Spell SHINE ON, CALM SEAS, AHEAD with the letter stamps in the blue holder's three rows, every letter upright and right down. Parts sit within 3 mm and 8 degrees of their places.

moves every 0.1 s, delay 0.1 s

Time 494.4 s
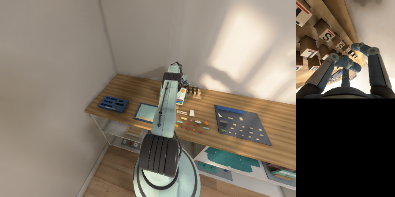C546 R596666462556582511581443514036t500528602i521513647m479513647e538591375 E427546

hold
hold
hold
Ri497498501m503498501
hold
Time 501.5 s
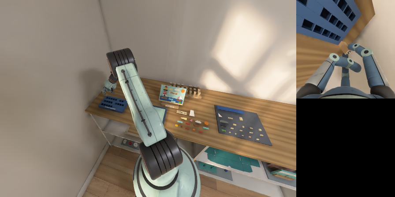C546 R414656425444583504418444514026t500528602i516507650m484508650e477553358 E427546

R500513499
R500506500
R500502500
hold
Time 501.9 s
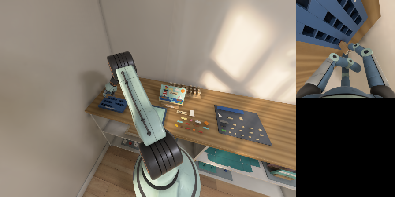C546 R414662425444583504418444514026t500528602i516507650m484508650e476557360 E427546

hold
R500502500
R501504500500501500500
R501506500
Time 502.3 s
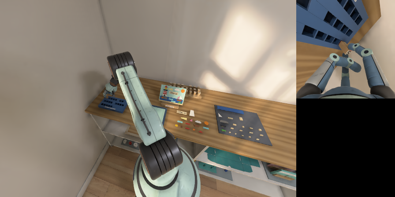C546 R414662425444583504418444514026t500528602i516507650m484508650e476557360 E427546

R500507500
R500507500
R500505500
hold
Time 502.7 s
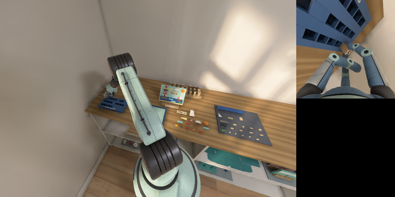C546 R415665425444583504419444514026t500529602i516507650m484508650e476559361 E427546

hold
hold
Ri506503500m494503500
Ri509505500m491505500
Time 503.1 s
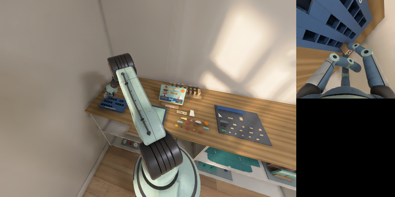C546 R415666425444583504419444514027t500528602i516507650m484508650e476559361 E427546

Ri509505500
Ri504503499m496503499
Ri499501498m501500498
Rm502500498
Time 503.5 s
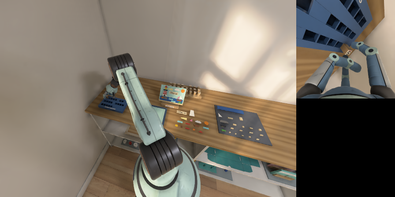C546 R415665425444583504419444514038t500528602i524511649m477513649e476559361 E427546

Ri498501498m502500498
hold
Rm500500499
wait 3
R500495501
R501487500499500500500
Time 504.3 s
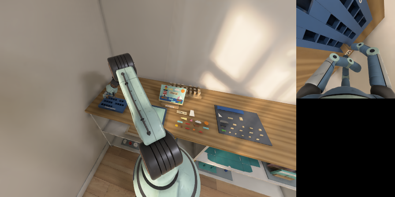C546 R415665425444583504418444514035t500528603i521512647m479512647e476558360 E427546

R504476499499502500500
R510468497498504500500
R527470492494508498500
R544478487490512496500
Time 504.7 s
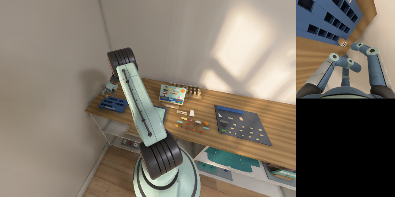C546 R418654424444583504419444520035t500529602i521512647m479512647e478552358 E427546

R556488485487516495500
R561495483485518494500
R564499482484520493500
R564500482484521493500
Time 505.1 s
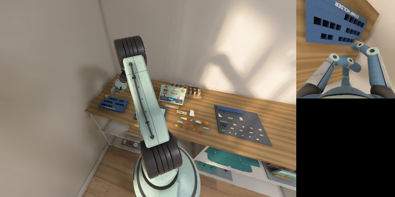C546 R446650416452588500426459553035t500528602i521512647m479512647e490537352 E427546

R565500482484522493500
R564501482483523492500
R565501482483525492500
R565501482484526492500
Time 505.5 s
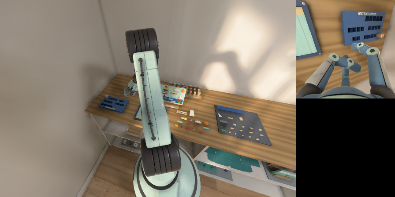C546 R471650408459591495444479580035t500529602i521512647m479512647e499533350 E427546

R565500482484527492500
R564500482484528491500
R564501482485528491500
R565501482485529491500
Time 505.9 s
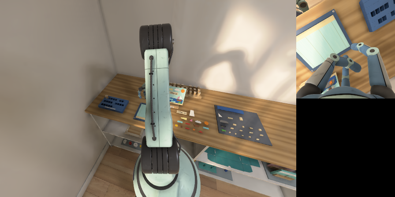C546 R502650399467594488485507599035t500528602i521512647m479512647e514529348 E427546

R566501482485530490500
R565501482486529490500
R565500482487530489500
R565499483488530489500
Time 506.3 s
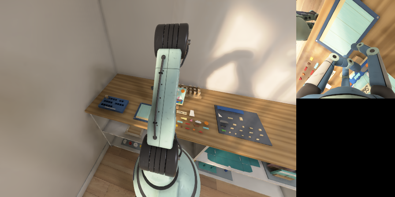C546 R527650392472594482525525593035t500528602i521512647m479512647e523529347 E427546

R565498484489530488500
R565496486490530488500
R566491490492529487500
R564485497494528485500
